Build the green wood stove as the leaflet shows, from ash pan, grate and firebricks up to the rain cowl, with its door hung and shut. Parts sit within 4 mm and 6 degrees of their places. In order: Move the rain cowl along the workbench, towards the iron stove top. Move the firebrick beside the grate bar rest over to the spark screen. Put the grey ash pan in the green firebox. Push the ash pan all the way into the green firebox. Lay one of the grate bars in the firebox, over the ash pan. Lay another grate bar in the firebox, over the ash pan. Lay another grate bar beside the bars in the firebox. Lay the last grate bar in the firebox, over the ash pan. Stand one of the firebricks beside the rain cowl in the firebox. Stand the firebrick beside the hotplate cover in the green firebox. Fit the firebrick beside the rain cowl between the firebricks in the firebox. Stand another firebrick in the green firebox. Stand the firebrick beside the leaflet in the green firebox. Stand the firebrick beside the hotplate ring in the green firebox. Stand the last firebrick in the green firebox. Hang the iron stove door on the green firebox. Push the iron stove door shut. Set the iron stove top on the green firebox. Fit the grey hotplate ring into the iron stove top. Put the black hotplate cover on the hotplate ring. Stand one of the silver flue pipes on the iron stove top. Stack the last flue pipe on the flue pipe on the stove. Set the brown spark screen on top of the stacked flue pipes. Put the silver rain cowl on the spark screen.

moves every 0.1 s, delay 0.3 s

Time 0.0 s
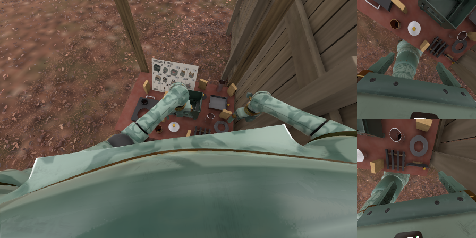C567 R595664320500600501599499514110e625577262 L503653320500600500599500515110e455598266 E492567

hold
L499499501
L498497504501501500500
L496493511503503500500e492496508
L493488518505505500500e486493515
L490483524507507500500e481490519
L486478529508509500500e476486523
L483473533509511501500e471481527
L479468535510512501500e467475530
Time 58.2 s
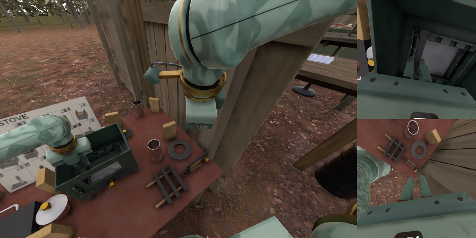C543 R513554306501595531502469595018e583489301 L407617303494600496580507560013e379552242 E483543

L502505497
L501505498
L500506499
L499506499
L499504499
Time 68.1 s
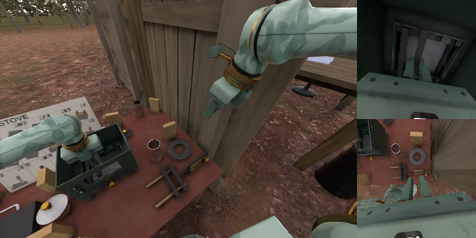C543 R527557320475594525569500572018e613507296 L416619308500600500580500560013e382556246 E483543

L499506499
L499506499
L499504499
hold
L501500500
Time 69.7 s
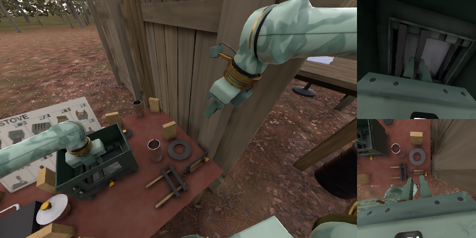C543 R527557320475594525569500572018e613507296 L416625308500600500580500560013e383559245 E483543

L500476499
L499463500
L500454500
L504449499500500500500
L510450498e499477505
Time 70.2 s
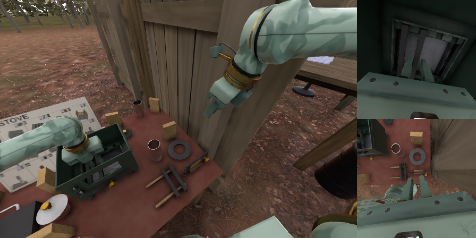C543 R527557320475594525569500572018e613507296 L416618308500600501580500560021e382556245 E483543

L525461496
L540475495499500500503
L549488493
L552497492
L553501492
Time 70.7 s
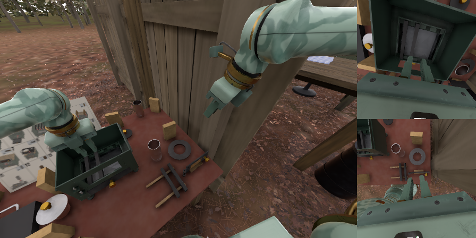C543 R527556320475594525569500572018e613507296 L424595307500600501580499560021e381544247 E483543

L552501492
L553501492
L553501492500500499503e530499527
L553501491e532501526
L552502491500500499505e535500525
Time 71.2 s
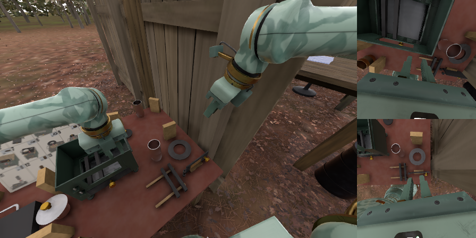C543 R527556320475594525569499572018e613507296 L451594303499600500580500560024e391539261 E483543

L552506492e538501524
L550512493e539506521
L544523493e535516516
L536534494e531526511
L525543496e523534505
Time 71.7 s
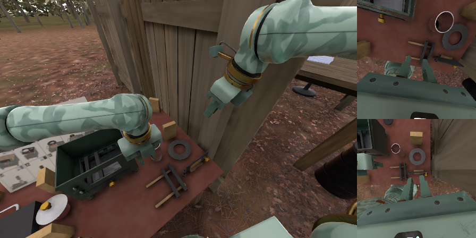C543 R527556320475594525569499572018e613507296 L479596300500600500580500560029e409539275 E483543

L514549498e514538499
L506551499e507539494
L501550500e504538492
L499540500e502530492
L498528500
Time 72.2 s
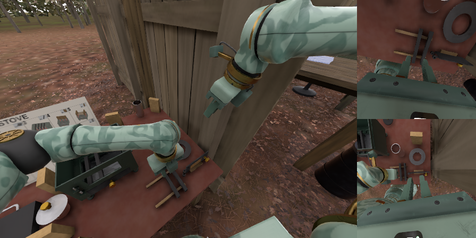C543 R527556320475594525569500572018e613507296 L493617298500600499580500560029e424552281 E483543

L498515500
hold
hold
hold
L499510500
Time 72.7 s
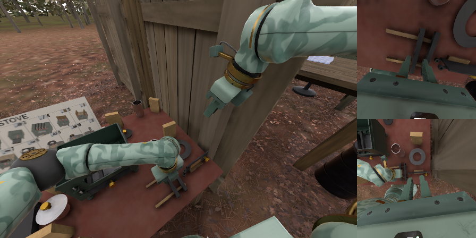C543 R527556320475593525569500572018e613507296 L494633298500600500580500560029e426565277 E483543

L498520501500501501500
L498523501
L500520500500500500500
L500512499
L500504500
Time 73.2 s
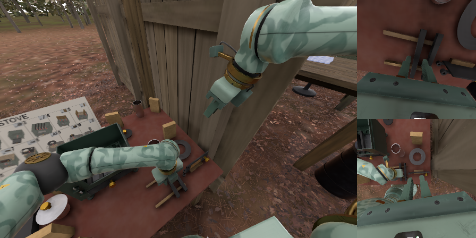C543 R527556320475594525569500572018e613507296 L493638298499600500581501559029e426568276 E483543

hold
L500500499500500500470
hold
hold
L500499500
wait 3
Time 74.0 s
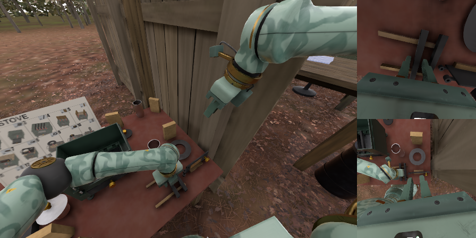C543 R527556320475594525569500572018e613507296 L493643298500600500580501559029e427571275 E483543

hold
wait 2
L500488499
L500475499
L500461500
L500452500
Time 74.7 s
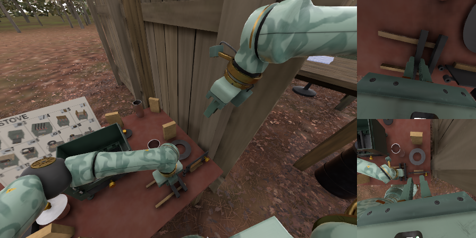C543 R527556320475594525569500572018e613507296 L493643298500600500580501559013e427571275 E483543

L500445500
L500442500e496462509
L498442501
L493444502
L479452505
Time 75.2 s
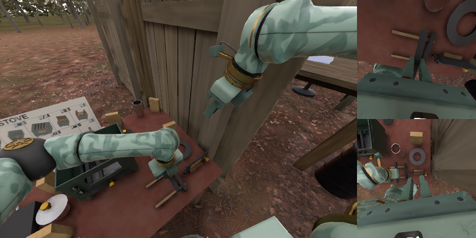C543 R527556320475594525569500572018e613507296 L493619298500600500580500559013e424557279 E483543

L463462509
L453473512e462487483
L447481514
L446485514
L446485514
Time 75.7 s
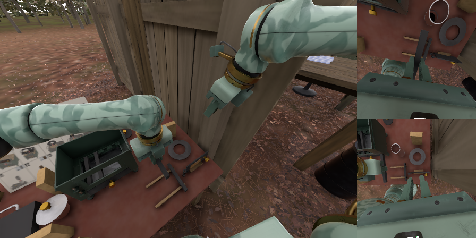C543 R527556320475593525569500572018e613507296 L482595301500600500580500559013e416539279 E483543

L445484514
L445484514
L445485514e476499478
L446486514
L447490513500500500500
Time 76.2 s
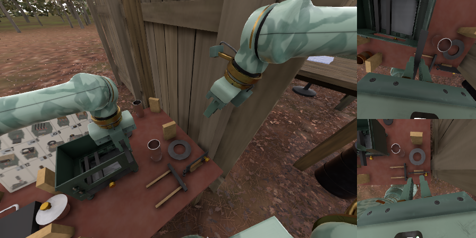C543 R527556320475593525569500572018e613507296 L453587308500600500581500559013e397536267 E483543

L452496512
L465510508
L479524505
L491531502
L497533500
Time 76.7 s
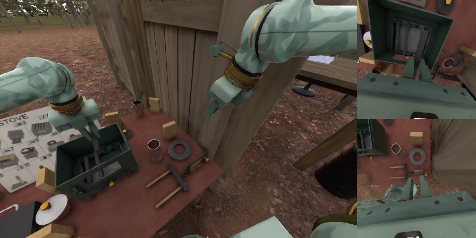C543 R527556320475593525569500572018e613507296 L426583314501600500581500559013e387536256 E483543

L500534499
L501534499
L501533500e503524498
L501533500
L501530499
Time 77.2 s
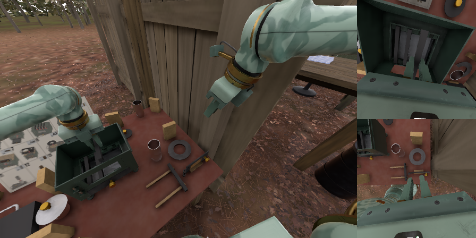C543 R527556320475594525569500572018e613507296 L423601315500600499581500559013e385546254 E483543

L501524499
L501513499
hold
hold
hold
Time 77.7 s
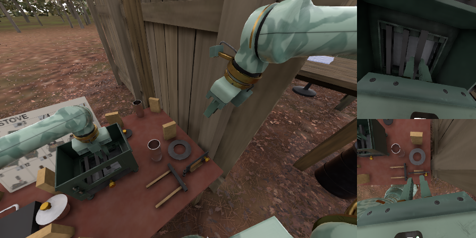C543 R527556320475594525569500572018e613507296 L423617315500600499581500559013e387556253 E483543

hold
L501502498
L503505496499499500500
L504507495
L504506496
L502506497
L500505498
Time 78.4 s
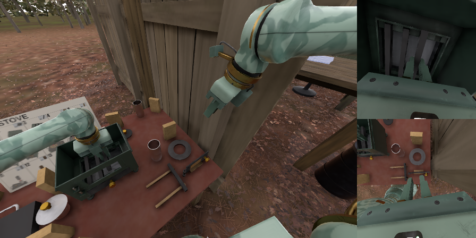C543 R527556320475594525569500572018e613507296 L423618314500600499580500560013e387558253 E483543

L499506499
L498506499
L499504499
L500503499
L501502500
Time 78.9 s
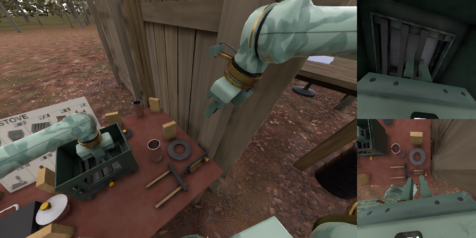C543 R527556320475594525569500572018e613507296 L424622313500600499580501560013e388560252 E483543

L503502501
hold
hold
L500502500501500500500
L499503499
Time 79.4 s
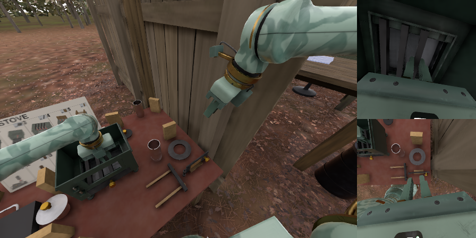C543 R527556320475594525569500572018e613507296 L424623314500600499580501560014e388560253 E483543

hold
hold
hold
R500493500 L500501500500500500515
R500485500 L500498500500500500508
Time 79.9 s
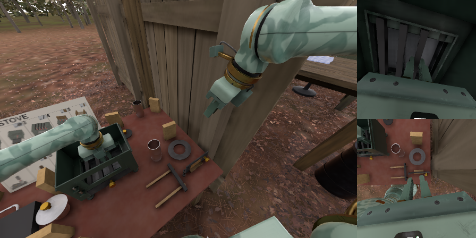C543 R527556320475594525569500572018e613507296 L424624313501600498580500560013e388561253 E483543

R500478499 L500487500
R500474499 L500474500
R500477499 L500460500
R500484500 L501450500
R500492500 L506447499
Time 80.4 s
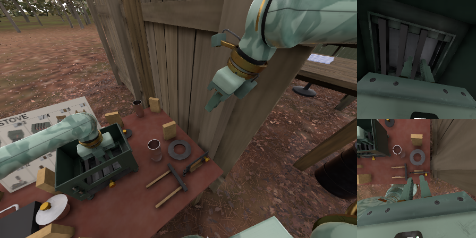C543 R527550320475594525569500572018e613505295 L424621313501600498580500560021e388560253 E483543

L515450498
L531464497
L546479496500501501503
L554492495
L556499495e527498526
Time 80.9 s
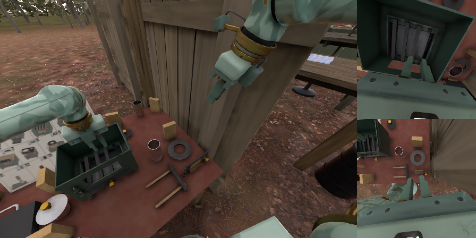C543 R527544320475594525569500572018e612502293 L427598313501600499580500560021e386546255 E483543

L556501495
L556502495
L556502495
L556502495501500500503
L556504494e540502521
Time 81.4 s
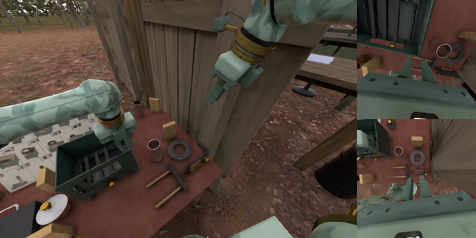C543 R527544320475594525569500572018e612502294 L457594311500600499580501559024e398541268 E483543

L554509495e541508518
L549520495e539515514
R500499500 L542531496e535522510
L530543497e526531504
L518550498e517537498
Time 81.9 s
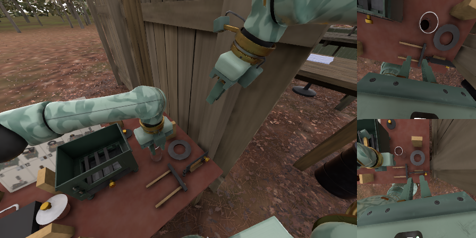C543 R527544320475594525569500572018e612502294 L486597310499600499580501559027e419541280 E483543

L508553499e510539494
L502552499
L499544500
L499531500
L499516500
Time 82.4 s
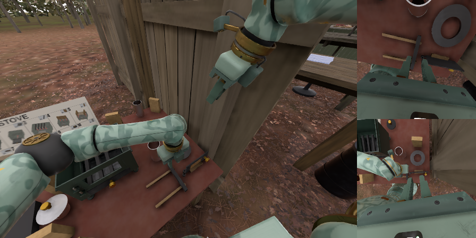C543 R527544320475594525569500572018e612502294 L498622309499600499580501559027e433556282 E483543

hold
hold
hold
L499510499
L498520499
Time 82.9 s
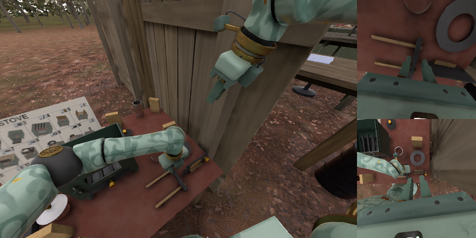C543 R527544320475593525569500572018e612502293 L498633309500600499580501559027e434565279 E483543

L499524499
L499520500501500500500
L500512500
hold
hold
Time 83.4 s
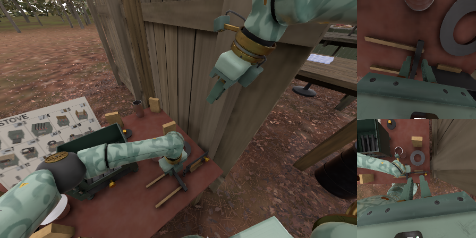C543 R527544320475594525569500572018e612502293 L498641308500600499581501559027e435570278 E483543

L500499500500500499472
hold
L500500499500500500500
hold
hold
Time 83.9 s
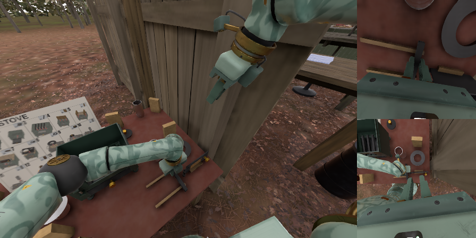C543 R527544320475593525569500572018e612502293 L498643309500600500580500559013e435571277 E483543

hold
L500489500
L500477500
L500464500
L500455499
L498449500
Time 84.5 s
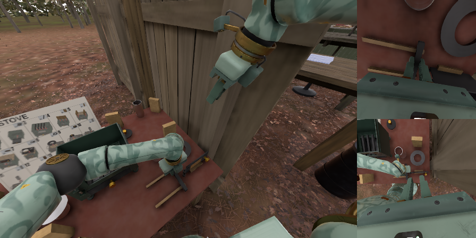C543 R527544320475594525569500572018e612502293 L498640308500600500581500559013e435571277 E483543

L495447501
L484450504
L472456507500500499500e474474498
L461466510e466482492
L455474511e464487489
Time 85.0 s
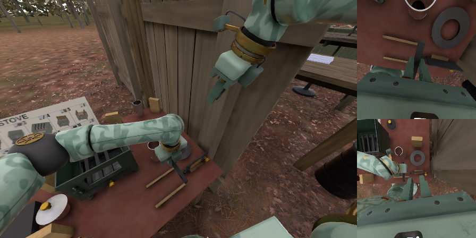C543 R527544320475593525569500572018e612502293 L496616309500600501581499559013e430556282 E483543

L452477512500499499500
L451477513
L450477513501500499500
L450478513
L450478513
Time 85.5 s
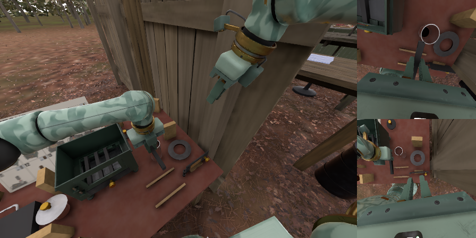C543 R527544320475594525569500572018e612502293 L477601313502600501580498559013e414546277 E483543

L451478513500500499500
L451477512
L451479512501499499500e482496484
L454486512
L459497510
